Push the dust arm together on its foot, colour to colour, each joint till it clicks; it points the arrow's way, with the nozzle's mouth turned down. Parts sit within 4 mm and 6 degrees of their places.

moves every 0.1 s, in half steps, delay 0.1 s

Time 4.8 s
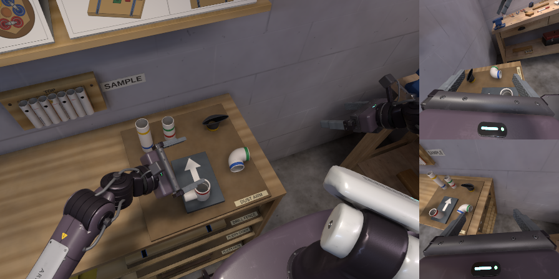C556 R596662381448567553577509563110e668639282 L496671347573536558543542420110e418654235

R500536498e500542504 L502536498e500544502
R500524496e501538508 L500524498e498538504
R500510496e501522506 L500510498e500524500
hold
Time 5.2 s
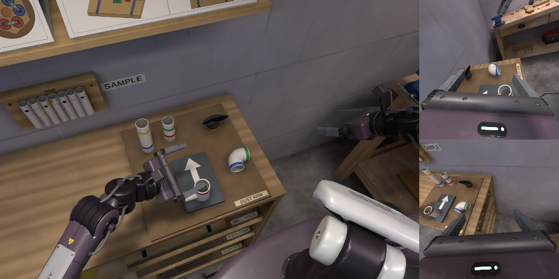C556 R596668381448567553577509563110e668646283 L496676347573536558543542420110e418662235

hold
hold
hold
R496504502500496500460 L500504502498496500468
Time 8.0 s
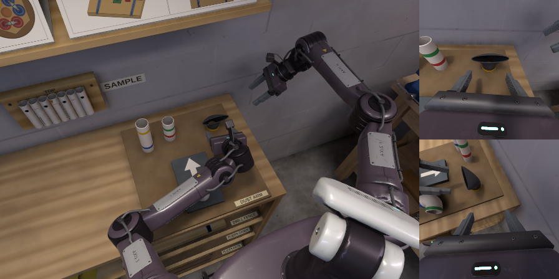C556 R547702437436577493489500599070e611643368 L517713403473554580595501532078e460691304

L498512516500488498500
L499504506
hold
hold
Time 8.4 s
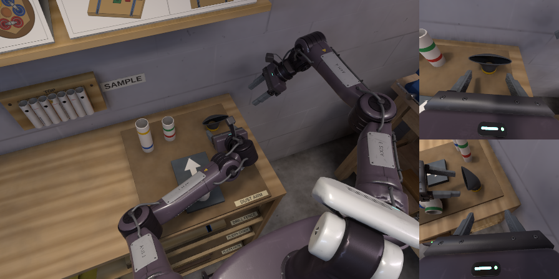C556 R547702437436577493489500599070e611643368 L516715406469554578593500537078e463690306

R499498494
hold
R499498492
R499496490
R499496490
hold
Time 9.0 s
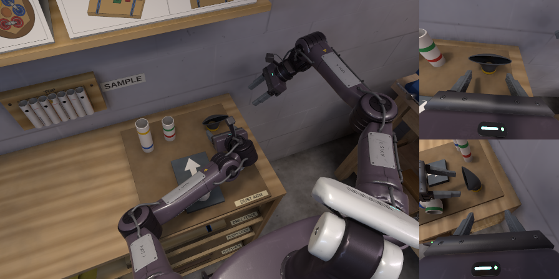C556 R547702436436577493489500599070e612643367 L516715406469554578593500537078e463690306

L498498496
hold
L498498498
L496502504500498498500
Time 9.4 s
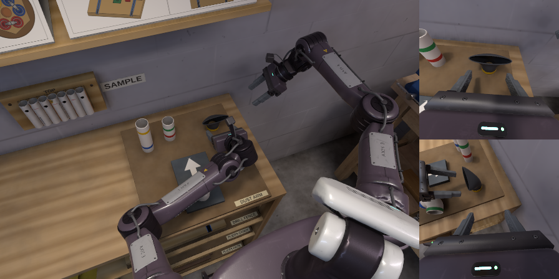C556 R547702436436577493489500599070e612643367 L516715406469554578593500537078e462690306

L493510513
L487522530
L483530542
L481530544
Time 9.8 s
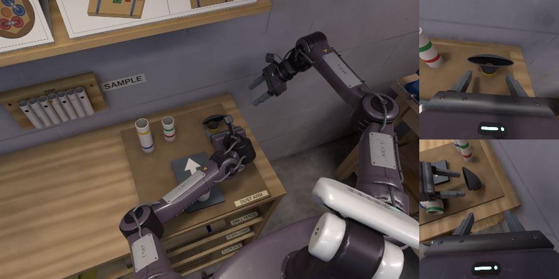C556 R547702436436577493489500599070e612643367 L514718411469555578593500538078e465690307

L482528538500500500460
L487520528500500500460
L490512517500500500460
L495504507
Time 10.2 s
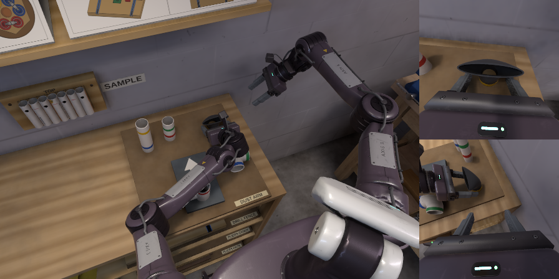C556 R547702436436577493489500599070e612643367 L511724419468555577593500538078e468689309

L498500500500500500460
L500498496500500500460
L500498496500500500490
L500498496500500500490
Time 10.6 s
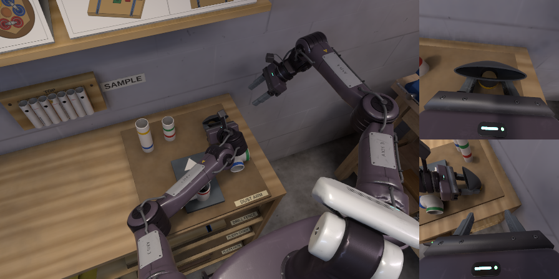C556 R547702436436577493489500599070e612643367 L511725420468555577593500538053e468689309

L500498498500500500490
hold
hold
L498498496
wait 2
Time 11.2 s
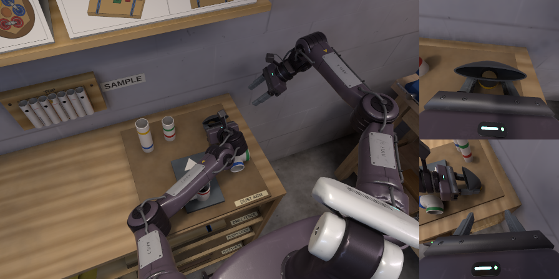C556 R547702436436577493489500599070e612643367 L511725420468555577593500538053e468689309

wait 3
L500484498
L500468498502502500500
L496452498504508502500
L492444499506516503500
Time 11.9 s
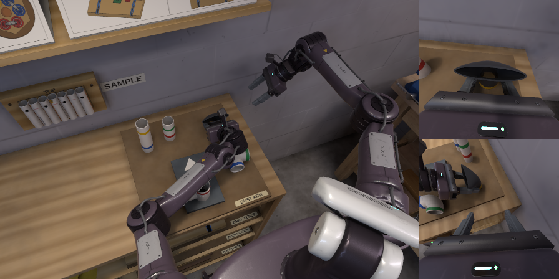C556 R547702436436577493489500599070e612643367 L511721420469554578593500536053e466688309

L488446501509524505500
L484454504511532509500
L483456506513536509500
R497498494 L481454508513536507500e453492477
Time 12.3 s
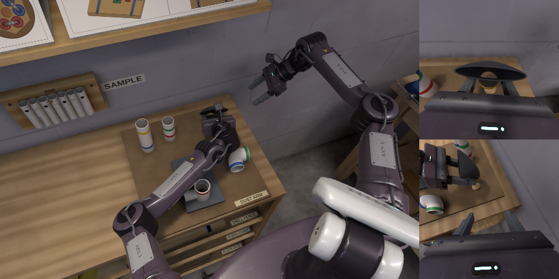C556 R547702436436577493489500599070e612643367 L508710421483547587598503517053e455686305

R491492489 L479452508511536507500
R478482484e498490500 L475452507511536507500
R459468476500502500500e502476496 L470448503511536507500
R440454468498502500500 L466450498509536507500
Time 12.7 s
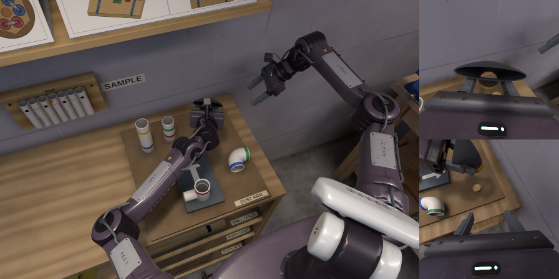C556 R544699434436577493489500599070e614641367 L503700424506540592599508490053e445682299

R427448460498502500500 L461450494507536505500
R420452455 L457452491505538506500
R426462452 L450456483503538506500
R434474451502498500500 L445458476500538504500
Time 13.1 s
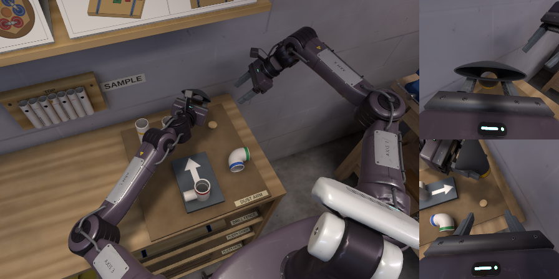C556 R528689426436577493490501600070e613638367 L494689422530536588592514463053e436675294

R451486461502496500500 L440460468498538502500
R469492473 L437462461494538503500
L432470453492538505500
R497498494 L428476448491538505500
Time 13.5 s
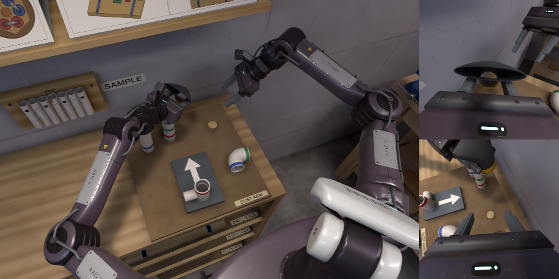C556 R518686419437577492489501599070e612638367 L481681415552539576577515438053e429665289

L427482442488536503500
L426488436486536502500
L430498435484536502500
L439504440482534504500
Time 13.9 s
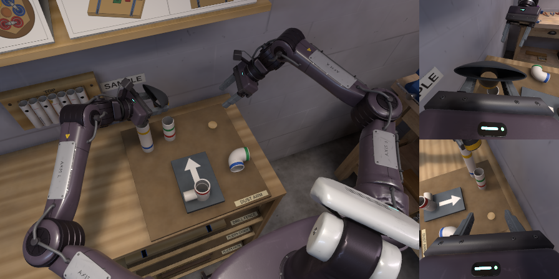C556 R518686419436577492489501599070e612639367 L464678403570546555557510419053e427653289

L457506455484526504500
R504500498 L475508471486518504500
L483510476488516503500
L484510484492512505500
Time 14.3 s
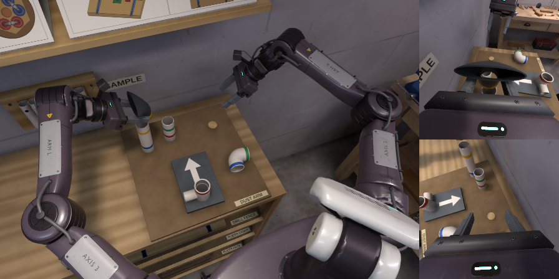C556 R518687419437577492489501599070e612639367 L455680394577552536541501409053e434639299

L491516491
L501520492
hold
L503504494
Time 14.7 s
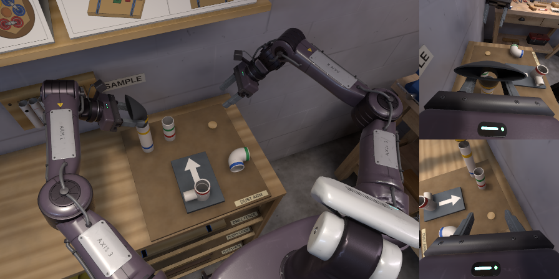C556 R518687419436577492489501599070e612639367 L452683393578555532538500407053e437638301

hold
hold
hold
hold
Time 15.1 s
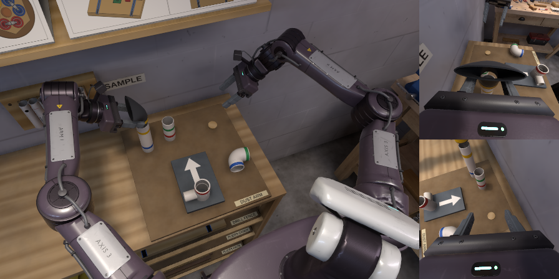C556 R518687419436577492489501599070e612639367 L453683393578555532538499407053e436638301

R502498500 L507500493
hold
L505500493
L505498493
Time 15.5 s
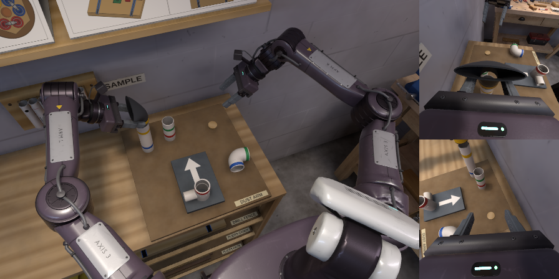C556 R518686420436577492489501599070e612639367 L453683393578555532538500407053e436639301

hold
hold
L504504496500502500500e507498505
L502514496
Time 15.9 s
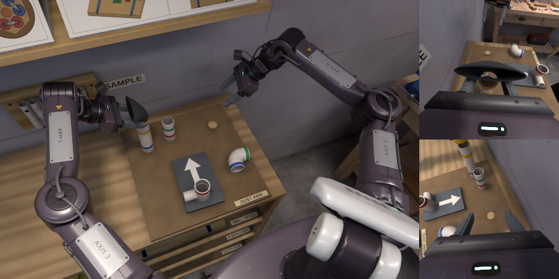C556 R518686420436577492489501599070e612639367 L453684393578555531537499407053e436638301

L502522496
L502528496e498514500
L502530496e493514495
L501530494e496514496
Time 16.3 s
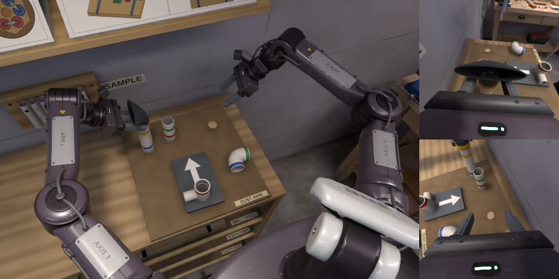C556 R518687420436577492489501599070e612639367 L453689393578554531537499407053e434641299

L503532494e503518506
L503540494496498504500
L502540496493498509490
L501552494491498511490
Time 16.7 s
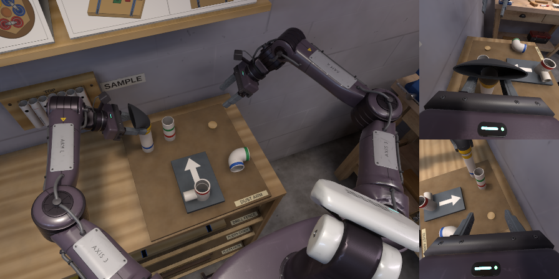C556 R518686419436577492489500599070e611639367 L453694392577556531538500407049e433643299

R500502500 L504546496493498507490
hold
hold
L506542495491500507500
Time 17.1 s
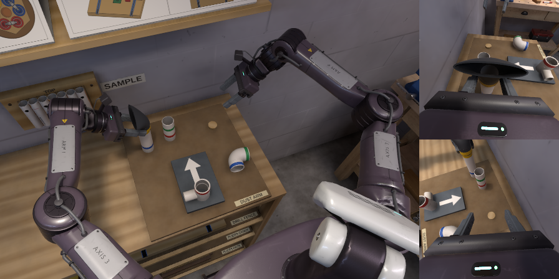C556 R519686419436577492489500599070e611639367 L452695392576556532538500408049e433643299

hold
hold
R488504497 L506524495494502503500
R475508493 L508510497498502498529
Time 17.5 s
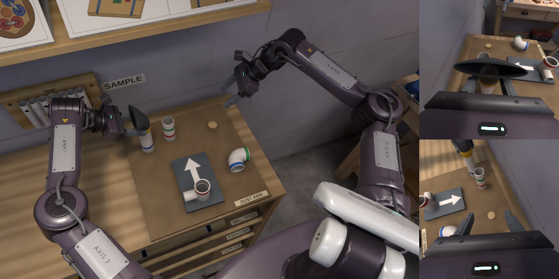C556 R518687419436577492489500599070e611639367 L452695393577556532538500408049e434643299

R454516485 L508502497500502496500
R437518475502498502500 L508500497500502498500
R424522468 L508498495
R418526465
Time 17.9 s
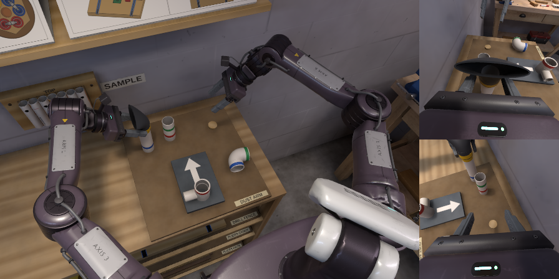C556 R504692415436577492488500599070e605642369 L453695393578554531537499407071e433643299

R413526463
R414528465 L501498494
R422530470 L493492493
R433530475 L481484488e502484498
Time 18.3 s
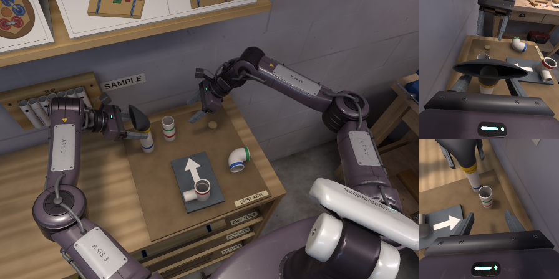C556 R486698408436577492488500599070e592645370 L452694392578554531537499407078e433643298

R454522483 L461468478e502474498
R475514489 L444456468498498500500
R491506495 L444458464490490501500
L453468461482482502500
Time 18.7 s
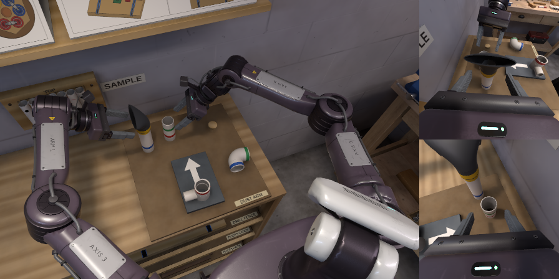C556 R478702406436577492488500599070e586647369 L441686387577556532540496409078e432636295

L472484461476478501500
L488496463472476499500
R504500498 L498504466472474499500
L504508467474474499500
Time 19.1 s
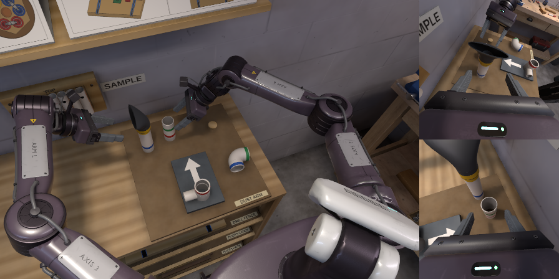C556 R478702406436577492488500599070e586647369 L436685380571562534556479420078e427634287

L508510467473474497500e473514459
L513512470475474497500e477506454
L515512472475472497500e481510460
L517514474475472497500e487518471
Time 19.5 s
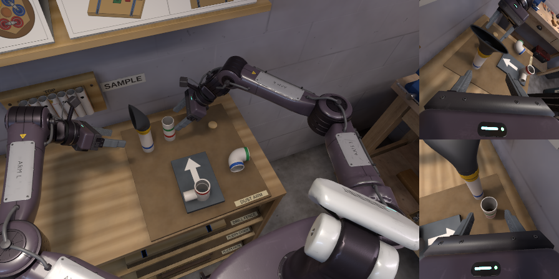C556 R478702406436577492488500599070e586647369 L437687373565567535570464439078e421637276

L517514476475472497500
L518514478475472495500
L520516478475472495500
L520516480475472495500
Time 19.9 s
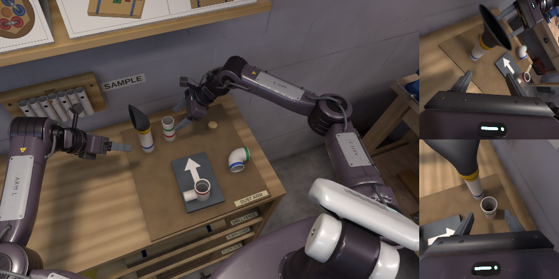C556 R478702406436577492488500599070e586647369 L441691369560572536580452463078e418641269

L520514480477472494500
L522514479477472496500
L522514481477472496500
L522514483477472494500
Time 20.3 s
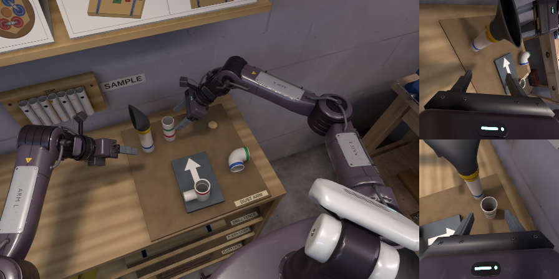C556 R478702406436577492488500599070e586647369 L445695365555576535583445490078e417643265

L523514485477470494500
L523514485477470494500
L521514486477470494500
L521512486477470494500
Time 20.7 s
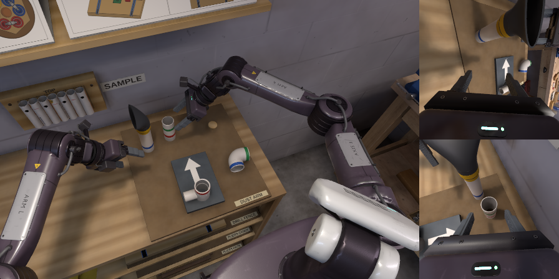C556 R478702406436577492488500599070e586647369 L449698362550580533579442519078e417645263

L521512486477472494500
L521512488477472494500
L521510490479470494500
L521510490479470494500
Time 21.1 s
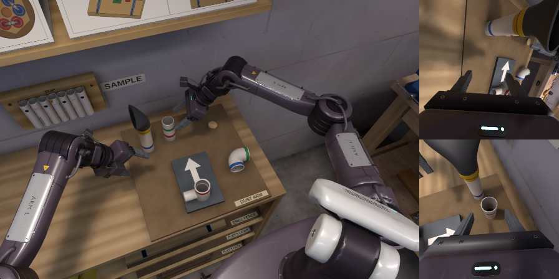C556 R478702406436577492488500599070e586647369 L453701359547583531569444546078e417646263

L521510488477470494500
L519510490477470494500
L519510492479470494500
L519508492479470494500
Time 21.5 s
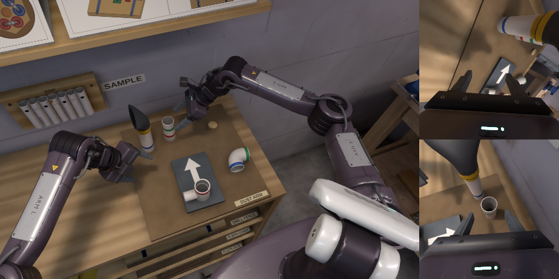C556 R478702406436577492488500599070e586647369 L456704357544586527553451569078e417648265

L519508492479472494500
L517508492479472494500e506490517
L515508490477470494500e502484516
L515504492479470494500e504486516
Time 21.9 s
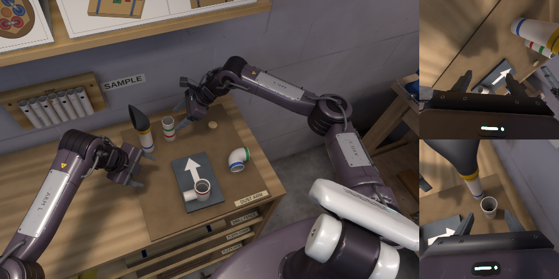C556 R478702406436577492488500599070e586647369 L459706356542588522533462586078e417646267

L517504492479470494500e506484517
L515504492479470494500e506486517
L511504493477470494500e504492520
L511504493477470494500e504488518
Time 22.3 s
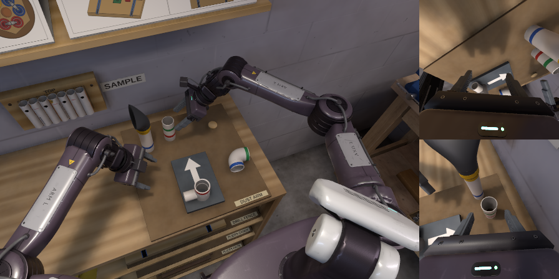C556 R478702406436577492488500599070e586647369 L462707354542589517511477597078e418643269

L511504493479470494500e506492517
L511502493479472494500e506488517
L509502493479474494500e506484517
L507502493481476496500
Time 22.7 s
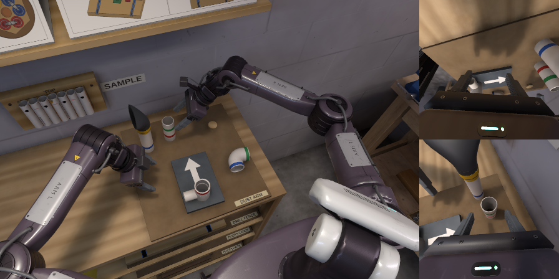C556 R478702406436577492488500599070e586647369 L464708353543590511488493599078e419640272

L506500495488482497500
L506500495492488497500
hold
hold
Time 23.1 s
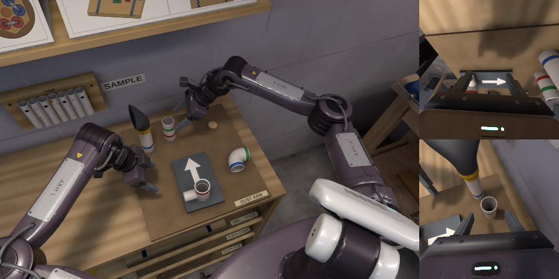C556 R478702406436577492488500599070e586647369 L465708352543590509478500598078e419641273

hold
hold
L502498500
R504498500 L500496502
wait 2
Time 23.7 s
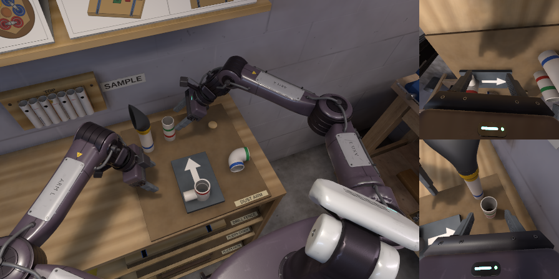C556 R478702406436577492488500599070e586647369 L464708353543590509479500598078e419641273

hold
R498506496500502500500
R487516495
R475530495
R465542494
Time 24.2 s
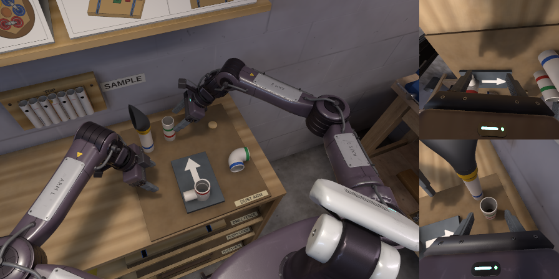C556 R475706406436577493489500599070e583648369 L465708353543590509479500598078e419641273

R463546492
R467540494500500500460
R477530494500502500460
R485518496500502500460
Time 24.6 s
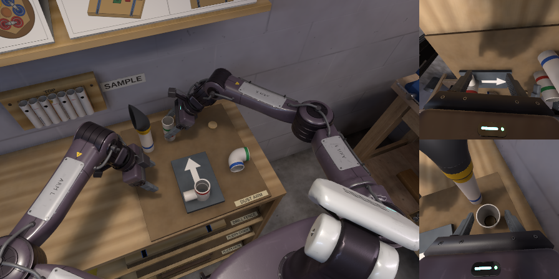C556 R467715405436577493489500599068e574652367 L464708353543590509479500598078e419641273

R496508496502500500460
R502502498502500500460
R504498498500500500460
R504498498500500500490
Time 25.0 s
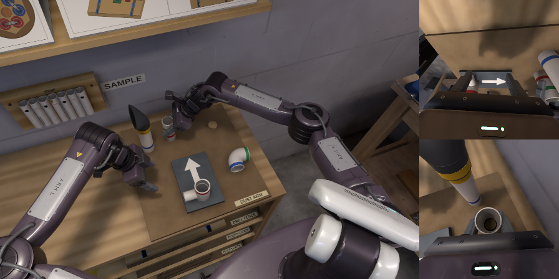C556 R466716405437577493489500599041e573653367 L464708353543590509479500598078e419641273

R504498498500500500490
R504498498500500500490
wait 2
R504486498
R504472496
R510454485500500502500
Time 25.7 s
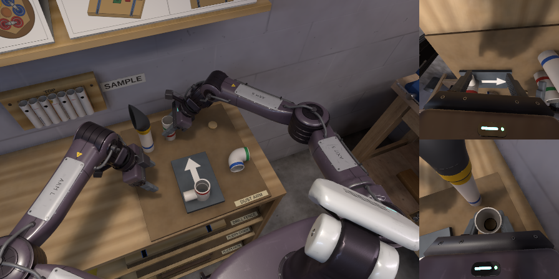C556 R466713405437577493489500599041e573651367 L464708353543590509479500598078e419641273

R519444470
R534448446498500500500
R546458424
R553466416498500502500
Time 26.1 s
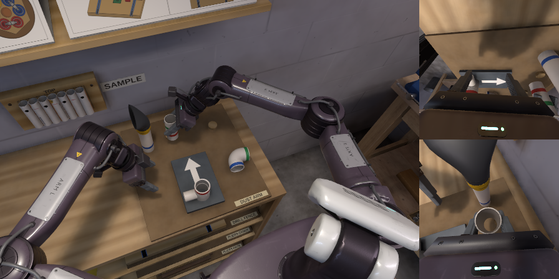C556 R473703394436577493490500599041e587649369 L464708353543590509479500598078e419641273

R553468412
R548468410
R546468410
R546470410
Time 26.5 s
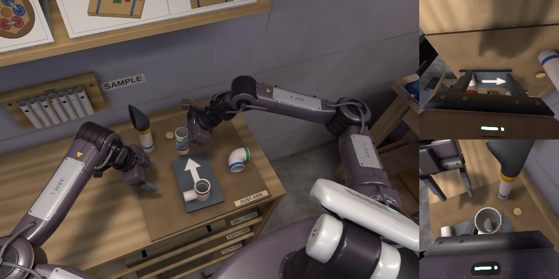C556 R483696375435576493490500599041e602650369 L464708353543590509479500598078e419641273

R546470408
R546472408
R544474411500498498500e528486495
R543484417e522486496 Le503496506
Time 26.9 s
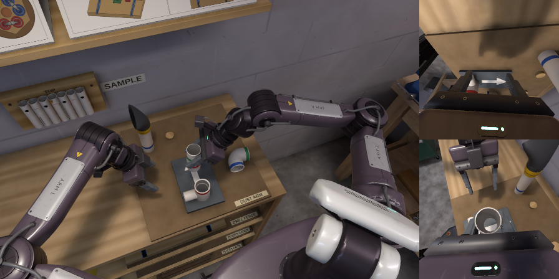C556 R493690355436576493489500599041e610648368 L464708353543590509479500598078e419640273

R536494428500500498500
R521510455
R508520483
R502516498
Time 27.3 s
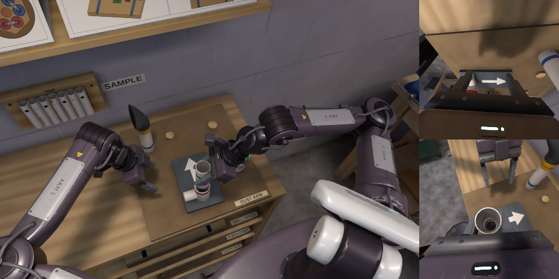C556 R498691345436577493490500599041e613648367 L465708353543590509479500598078e420640273

hold
hold
hold
hold
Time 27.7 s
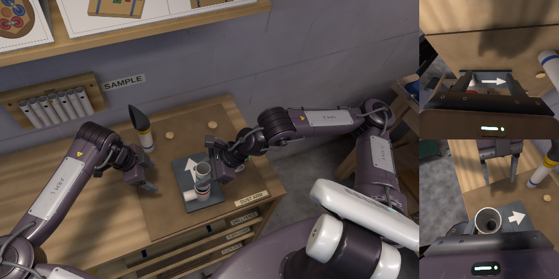C556 R498692345436577493490500599041e613649367 L464708353543590509479500598078e420640273

R502510498502498500500
R502520500502496500500
R502526500
R502528500
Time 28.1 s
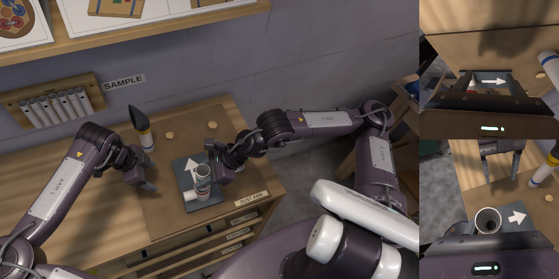C556 R498696346437577492488500599041e613651367 L464708353543590509479500598078e420640273

R502530498
R502530498
R504528498
R508528497500500496500
